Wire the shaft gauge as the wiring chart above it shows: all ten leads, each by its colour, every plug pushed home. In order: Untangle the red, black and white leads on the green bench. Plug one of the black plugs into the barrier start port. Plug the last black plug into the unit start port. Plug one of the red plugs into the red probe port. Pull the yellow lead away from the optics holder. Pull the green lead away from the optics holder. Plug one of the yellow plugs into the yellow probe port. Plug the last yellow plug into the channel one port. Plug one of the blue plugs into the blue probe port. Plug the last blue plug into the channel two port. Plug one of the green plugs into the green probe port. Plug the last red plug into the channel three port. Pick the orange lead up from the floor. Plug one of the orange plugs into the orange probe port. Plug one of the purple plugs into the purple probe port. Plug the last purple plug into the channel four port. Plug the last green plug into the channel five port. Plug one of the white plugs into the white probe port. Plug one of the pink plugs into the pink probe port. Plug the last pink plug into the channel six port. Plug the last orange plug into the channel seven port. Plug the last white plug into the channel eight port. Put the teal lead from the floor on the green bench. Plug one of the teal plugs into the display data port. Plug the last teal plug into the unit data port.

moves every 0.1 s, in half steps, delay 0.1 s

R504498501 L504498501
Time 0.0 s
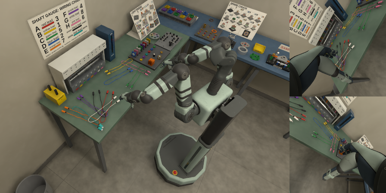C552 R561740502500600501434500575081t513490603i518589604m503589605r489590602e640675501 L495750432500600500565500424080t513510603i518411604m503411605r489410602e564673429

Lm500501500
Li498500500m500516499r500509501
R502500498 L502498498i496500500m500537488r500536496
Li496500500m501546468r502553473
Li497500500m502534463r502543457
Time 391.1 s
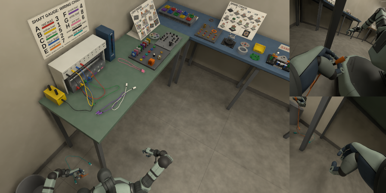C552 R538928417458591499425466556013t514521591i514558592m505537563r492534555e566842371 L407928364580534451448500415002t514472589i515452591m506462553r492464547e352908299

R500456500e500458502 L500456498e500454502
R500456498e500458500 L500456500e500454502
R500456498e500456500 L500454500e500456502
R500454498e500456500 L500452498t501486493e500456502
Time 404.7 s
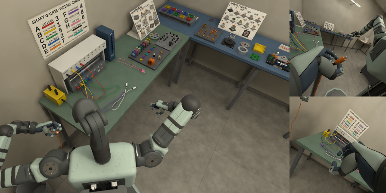C552 R538750418458591499425466556013t514521591i514558592m505537563r492534555e567665371 L408735366582531452450500413002t513472589i515452591m506462553r492464547e352731299

L507394507497496495500
L507394507497496493500
L507394507497494493500
L505394507497494493500
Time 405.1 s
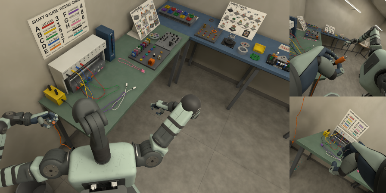C552 R538750418458591499425466556013t514521591i514558592m505537563r492534555e567665371 L409710368585527455453500412002t513472589i515452591m506462553r492464547e350728304

L505394505497494493500
L507394507497494493500e494456521
L507394507497494493500e497448518
L507394507498494491500
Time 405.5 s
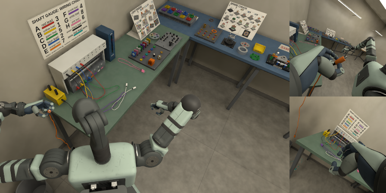C552 R538750418458591499425466556013t514521591i514558592m505537563r492534555e567665371 L410691370587524458456500410002t513472589i515452591m506462553r492464547e349722308

L507396505496494491500
L505394505497494493500
L505396505497496493500
L505406505497496493500
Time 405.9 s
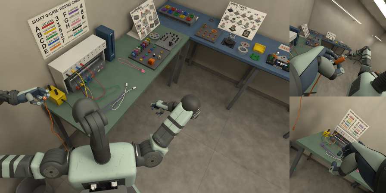C552 R538750418458591499425466556013t514521591i514558592m505537563r492534555e567665371 L411666372590518461460500408002t513472589i515452591m506462553r492464547e349708314

L505420505499496494500
L506436503499496496500
L504452501
L502472498
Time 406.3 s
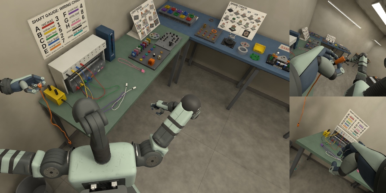C552 R538750418458591499425466556013t514521591i514558592m505537563r492534555e567665371 L412652373592515463462500407001t513472589i515452591m506462553r492464547e350701317

L500490498500500498500
hold
hold
hold
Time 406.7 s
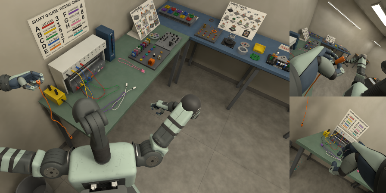C552 R538750418458591499425466556013t514521591i514558592m505537563r492534555e567665371 L412649373592514463463500407001t513472589i515452591m506462553r492464547e350699318

hold
L503500494
hold
hold
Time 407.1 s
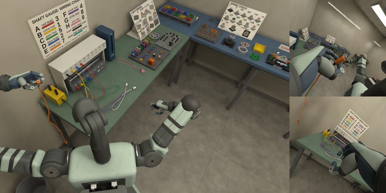C552 R538750418458591499425466556013t514521591i514558592m505537563r492534555e567665371 L413649373592514463463500407001t513472589i515453591m506462553r492464547e350699318

hold
hold
hold
hold
